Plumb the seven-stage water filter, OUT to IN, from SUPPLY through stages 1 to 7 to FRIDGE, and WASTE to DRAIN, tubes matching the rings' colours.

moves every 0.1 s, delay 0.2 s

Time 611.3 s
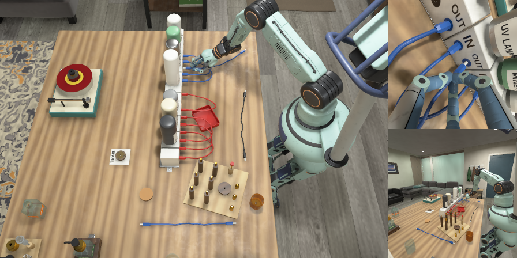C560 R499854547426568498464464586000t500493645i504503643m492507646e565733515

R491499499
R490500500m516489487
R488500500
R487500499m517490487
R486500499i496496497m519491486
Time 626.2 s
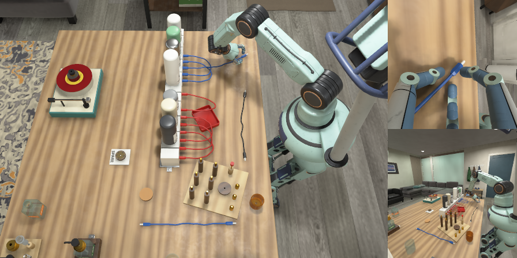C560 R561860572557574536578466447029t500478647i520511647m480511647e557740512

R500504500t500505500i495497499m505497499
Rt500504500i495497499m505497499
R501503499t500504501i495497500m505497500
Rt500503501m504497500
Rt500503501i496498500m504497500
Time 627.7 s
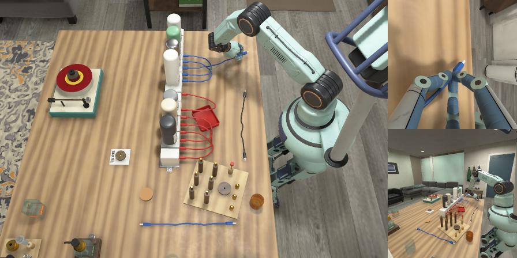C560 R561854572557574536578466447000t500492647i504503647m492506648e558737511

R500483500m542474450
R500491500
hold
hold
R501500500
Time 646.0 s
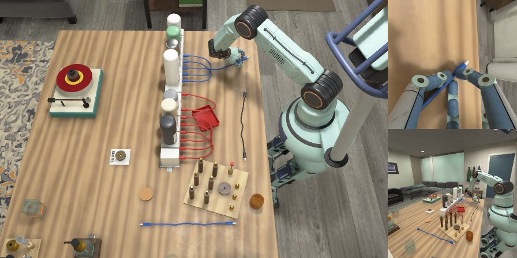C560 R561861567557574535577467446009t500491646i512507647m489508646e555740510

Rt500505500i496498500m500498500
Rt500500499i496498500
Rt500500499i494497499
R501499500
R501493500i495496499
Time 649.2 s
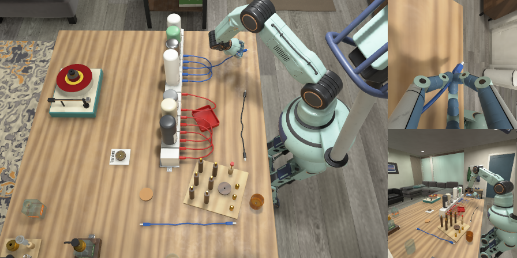C560 R559844568553574542582466455000t500494645i503504643m492507645e559726505

R483500503502476499500
R483500503502475499500
R482500502502475499500
R482500502503475499500
R483500503503476499500
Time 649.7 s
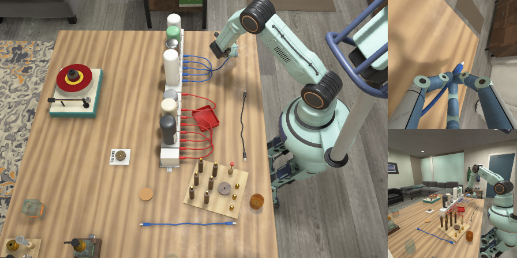C560 R549844570531571564593465493000t500494645i503504643m492507645e558723500

R483500504503476500500
R483499504502476500500
R483500504502475500500
R483500503503474500500
R483500504503475500500
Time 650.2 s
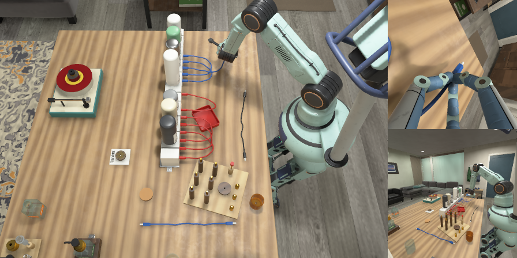C560 R539844572501567574587463533000t500494645i503505643m492507645e559721500

R483500504502475501500
R483500504502474501500
R483500504503475501500
R482500505503475502500
R482500505502475502500
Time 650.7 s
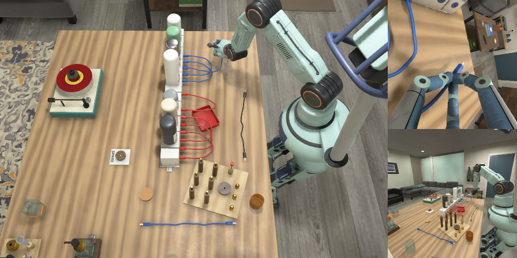C560 R529844574466564569564461567000t500494645i503505643m492507645e564721505

R483499505502474502500
R483499505502474502500
R483499506501475502500
R482500506501475502500
R482500506502475502500
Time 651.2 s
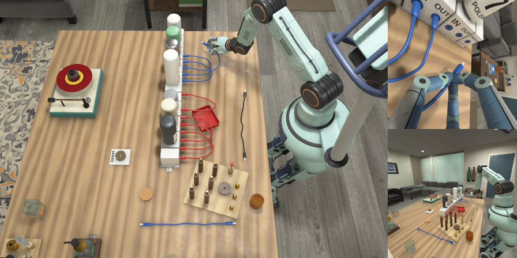C560 R519844575436560549529460587000t500494645i503505643m492507645e570724514

R482500506501475503500
R483500506501475503500
R484502505501477502500
R486505504500480502500
R489510503500485501500
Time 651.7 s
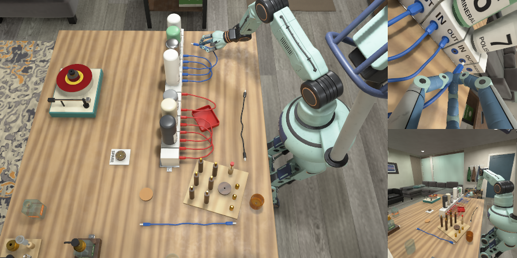C560 R509844578419556516490459590000t500494645i503505643m492507645e576733524

R492515502500490501500
R494516501
R496515501
R498511500
R499507500
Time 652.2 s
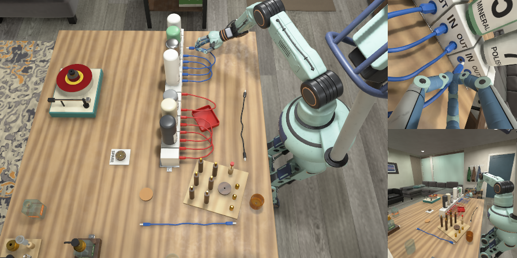C560 R504851578416554500473459587000t500494645i503505643m492507645e576746530

hold
R500501500
hold
hold
hold
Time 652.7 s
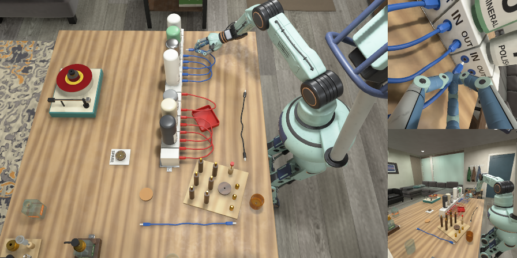C560 R503853579416554500473458587000t500494645i503505643m492507645e575749530

R498499500500499501500
R497499499501498501500
R497499499501497501500
R496499499
R496500501500499501500
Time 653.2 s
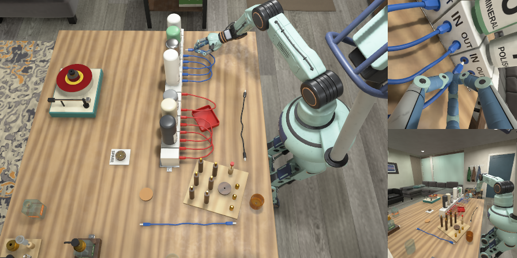C560 R502853578416553499472457586000t500494645i503505643m492507645e575750530

R496502501
R496503502
R495502502
R495500500
R495499499
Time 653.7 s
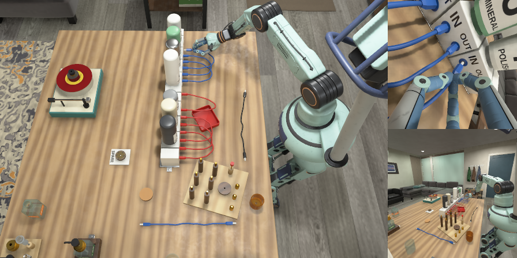C560 R500854579415553497471457585000t500494645i503505643m492507645e575752531

R495498499500500497500
R494498500500500493500
R494499500500500492500
R493499500500500492500
R492500500500500495500
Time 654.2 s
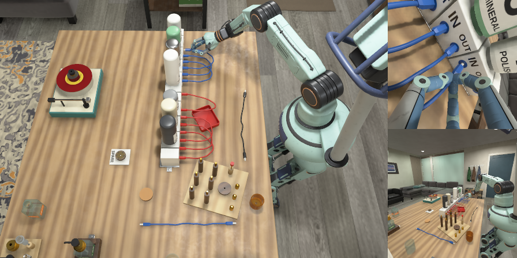C560 R498853579419558497468459586000t500494645i503505643m492507645e573751530

R491500500
R490500499m517488487
R490500500
R489499500501500500500
R488500500m517488486
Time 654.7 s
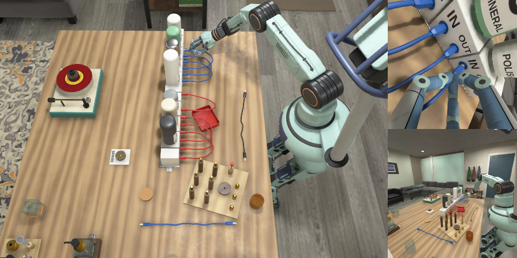C560 R497853579422563497466461586000t500494645i503504642m492506645e572749528

R486501499
R485501499m518488486
R484501499m519489485
R483501499
R484502499i496494497
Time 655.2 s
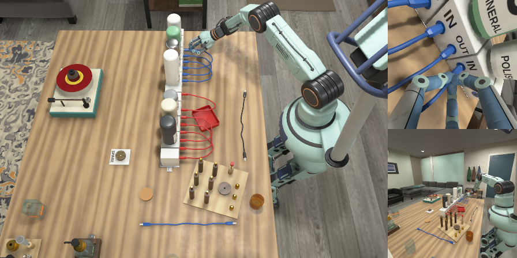C560 R495853579423564498466461586000t500493645i501503641m490504644e571750527

R483501499i495492496m520490485
R481501498i493488494
R498502500500500500500i491485492m521491485
Rt500522487i490483491
Rt500522486i494491494
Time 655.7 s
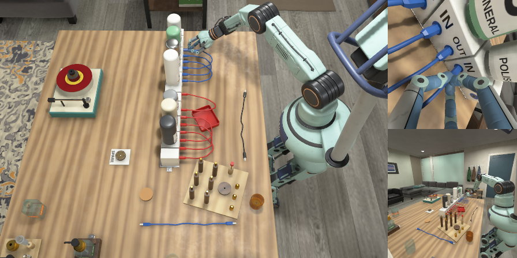C560 R494853579423564498466461585000t500492645i500502640m488501643e570750527

Ri497495496
Ri498496497
R496501499i498496497
R498500499m521492485
R500500500
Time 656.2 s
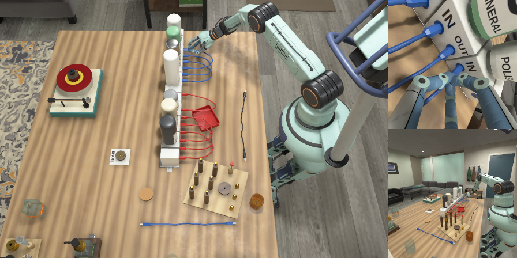C560 R494853579423564498465461585000t500494645i500504641m489503642e570750527

R502500500
R502500500
R502500500
hold
hold
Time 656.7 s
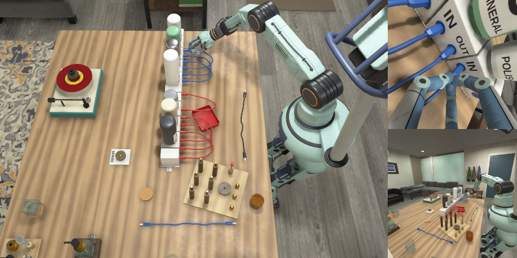C560 R495854579423564498465461585000t500495644i500505641m489504642e571750527

R500500500t500498498i518507506m495506504
R499500500t500469501i533515506m480515505
Rt500464501m475519505
R500500500t500462501i520508502m479514503
R500498500t500488501i506502500m493504500
R501496500i500499500m502498500
